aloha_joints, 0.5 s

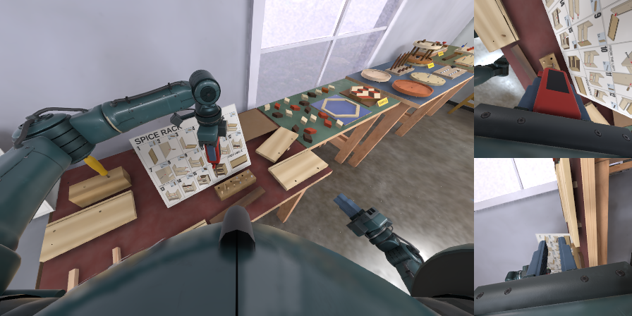R joints -26 26 19 83 -39 55 -28, 375 -376 869, 86 50 1, 1 0 -100, 20. L joints 78 25 -77 95 80 -99 -26, 464 75 1029, 0 1 -100, 100 -6 0, 42. Torso joints 477. Base. Head 0 49. Camera 108 0 1402, 66 0 -75, 0 -100 0
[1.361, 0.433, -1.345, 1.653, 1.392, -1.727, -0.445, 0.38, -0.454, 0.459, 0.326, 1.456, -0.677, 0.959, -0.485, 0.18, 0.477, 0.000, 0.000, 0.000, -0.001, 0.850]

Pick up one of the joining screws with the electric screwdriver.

[1.348, 0.156, -1.421, 1.375, 1.332, -1.637, -0.626, 0.29, -0.452, 0.458, 0.325, 1.452, -0.678, 0.962, -0.488, 0.18, 0.478, 0.000, 0.000, 0.000, -0.001, 0.849]
